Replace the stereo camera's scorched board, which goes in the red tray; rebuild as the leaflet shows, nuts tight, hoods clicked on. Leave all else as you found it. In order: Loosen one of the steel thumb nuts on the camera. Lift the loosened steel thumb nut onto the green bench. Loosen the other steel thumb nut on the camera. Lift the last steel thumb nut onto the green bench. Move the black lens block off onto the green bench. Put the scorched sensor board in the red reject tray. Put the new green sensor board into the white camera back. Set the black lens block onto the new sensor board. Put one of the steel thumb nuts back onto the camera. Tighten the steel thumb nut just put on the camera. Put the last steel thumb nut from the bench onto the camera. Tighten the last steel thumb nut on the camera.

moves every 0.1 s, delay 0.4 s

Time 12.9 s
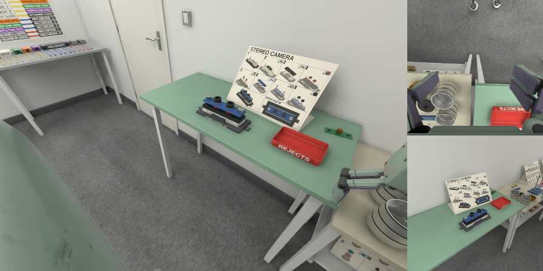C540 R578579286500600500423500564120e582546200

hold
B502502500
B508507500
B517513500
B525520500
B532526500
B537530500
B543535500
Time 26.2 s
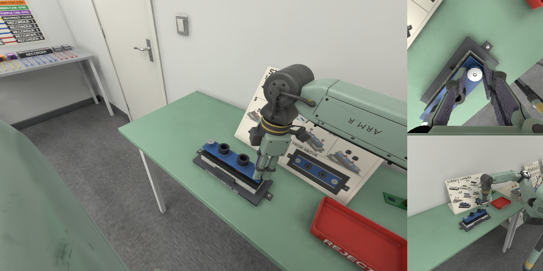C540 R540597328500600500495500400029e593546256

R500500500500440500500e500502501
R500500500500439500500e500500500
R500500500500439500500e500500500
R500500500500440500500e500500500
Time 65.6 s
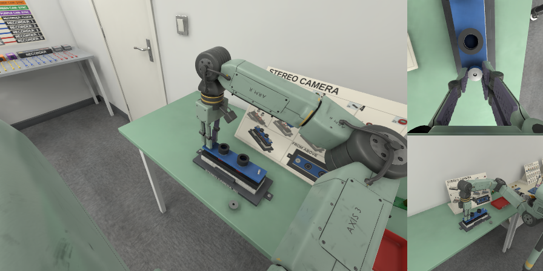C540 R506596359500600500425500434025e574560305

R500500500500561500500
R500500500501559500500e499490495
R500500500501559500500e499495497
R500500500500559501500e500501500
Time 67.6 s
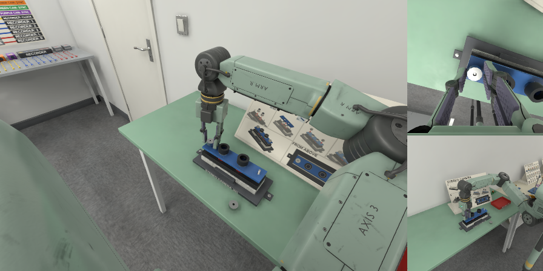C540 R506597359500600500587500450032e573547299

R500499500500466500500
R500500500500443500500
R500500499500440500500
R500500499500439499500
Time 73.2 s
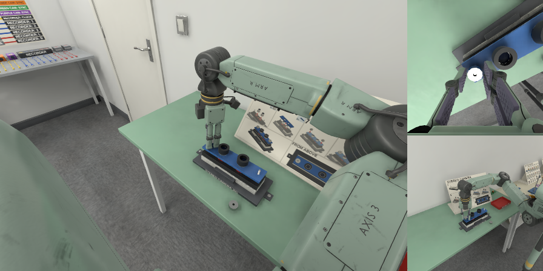C540 R506597359500600500518500402032e573548300

R500500499500441500500
R500500499500440500500e500499500
R500500499500440500500e500500500
R500500499500441500500e500500500
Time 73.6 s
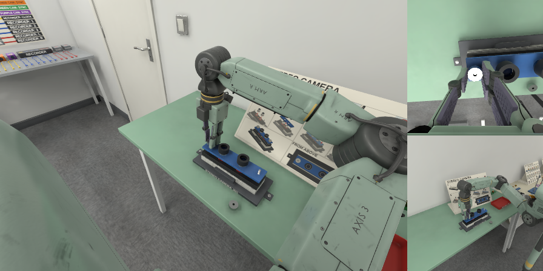C540 R506596359500600500576500435025e574555303

R500500499500439499500e500498499
R501500499500441499500
R501500499499441500500e500500500
R501500500499440499500e500498499
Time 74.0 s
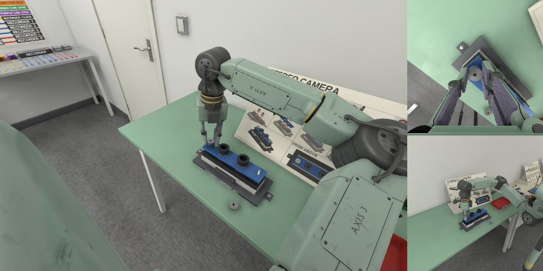C540 R506597359500600500598500518025e574556303

R501500500500441499500e499494498
R501500500500440500500
R501500500500440500500e500498499
R501500500500440499500
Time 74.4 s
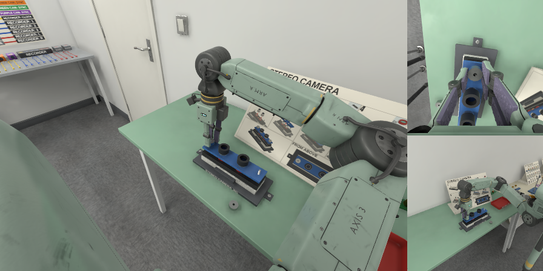C540 R506596359500600500546500589025e574556303

R501500500500441499500e500499500
R501500500500441499500e500497499
R501500500500440499500e500500500
R501499500500440499500e499498500
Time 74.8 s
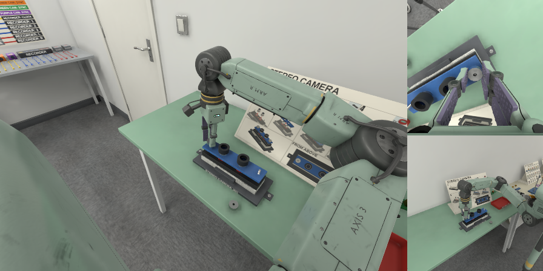C540 R506596359500600500460500592025e574555303

R501498500500440499500
R500497500500440499500
R500495500500445499500
R500495500500465500500
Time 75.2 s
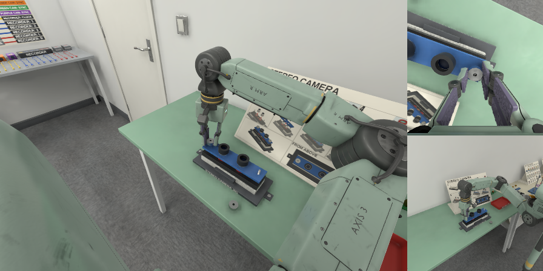C540 R506596359500600500403500526025e574556303

hold
hold
hold
R500492500500504500500
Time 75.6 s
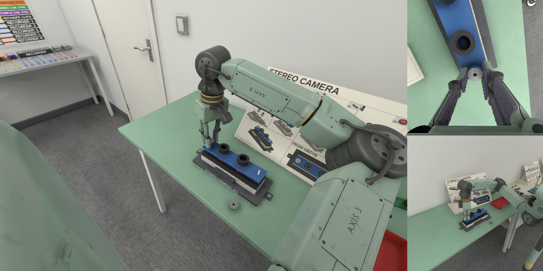C540 R506595359500600500418500443025e574560305

R499485498500509500500
R492485491500519500500
R483489482500531500500e496479495
R475495473500542500500e495474492
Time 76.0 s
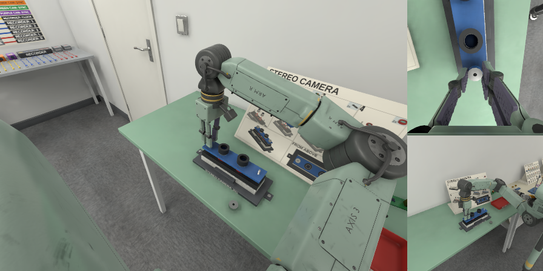C540 R506595359500600500425500434025e574561305

R471500467500549500500
R472511468500551501500
R477522474499550501500e498495500
R486535484499553501500e501509505
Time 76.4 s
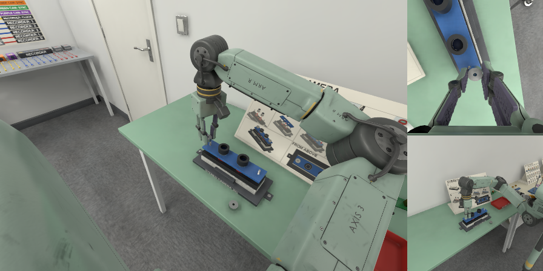C540 R502590355500600500409500458025e573554304

R494544494500553501500e505520507
R499543498500548501500e505517504
R500536499500540501500
R500524500501524500500
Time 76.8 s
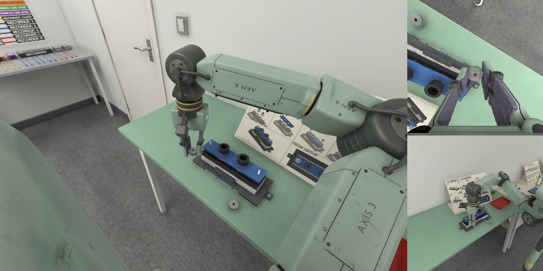C540 R491594342501600501405501531025e571546302

R500514500
R500506500500501500500
hold
hold
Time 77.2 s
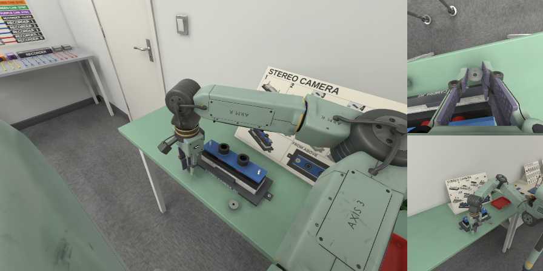C540 R489611340500600500447500585025e572551303

R500500500500500500515
hold
hold
hold
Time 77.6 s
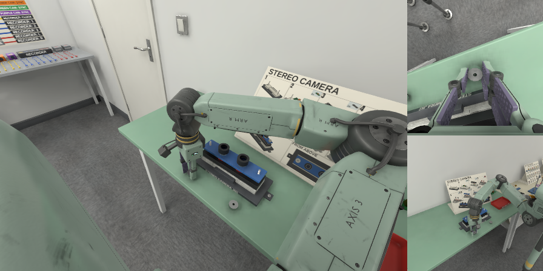C540 R489615340500600500454500589025e572552304

hold
hold
hold
hold
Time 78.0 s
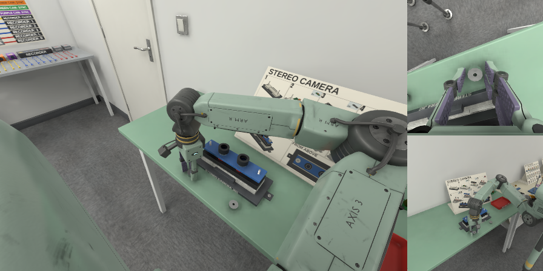C540 R489615340500600500454500589040e572552304

R500493500500504500500
R500484500500510500500e501501500
R500471500500518500500e500499500
R500460500500524500500e498486495
R502453500500527500500e496482494
R507454500500528500500e499488494
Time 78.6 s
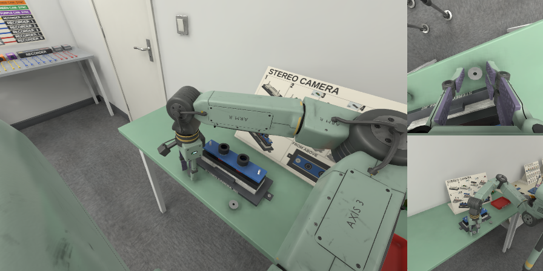C540 R489613340500600500458500591040e572551303

R519463502500529500500e506488486
R531476504500527500532
R542487505500528500500
R547496505500528500500
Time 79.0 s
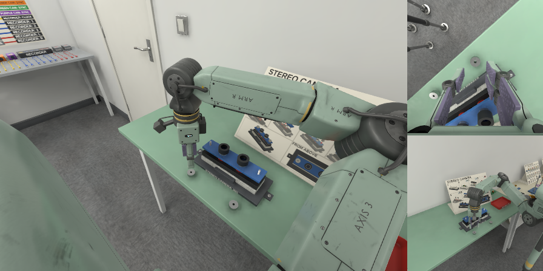C540 R490595340500600500493500600040e571547302

R549499504499529500500
R546500504499527500500
R533500503500519499500
R521500502500512499500
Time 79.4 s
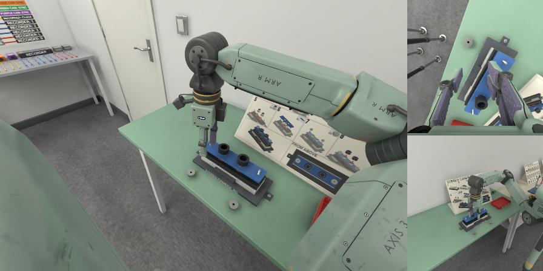C540 R505586342500600501535499594050e576543293

R510500501500506499500
hold
hold
hold
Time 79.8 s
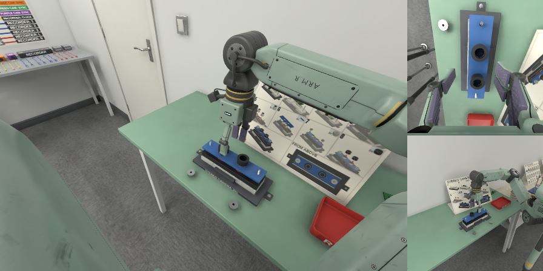C540 R522586343500600500564500577072e584542280

R499507501
R499516501
R499528500500499500500
R500537500
R500538500
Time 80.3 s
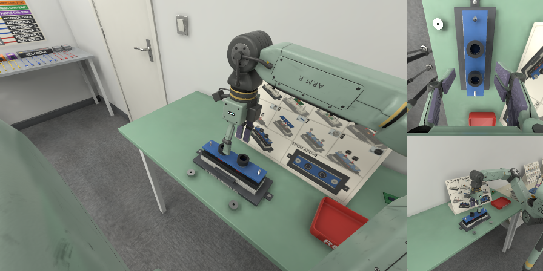C540 R523586343500600500567500574072e584542279

R500533500
R500523500
R500513500
R500506500
